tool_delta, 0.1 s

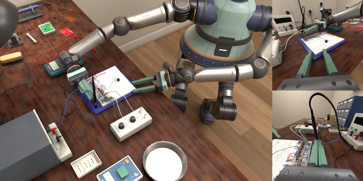R -163 773 603, 56 18 -81, -83 1 -56, 1. L 15 797 682, -96 28 -5, -6 0 100, 36. Camera 817, 2 77 64, 100 -2 0

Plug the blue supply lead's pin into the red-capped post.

R497501500500500500501 L486498502501495499500
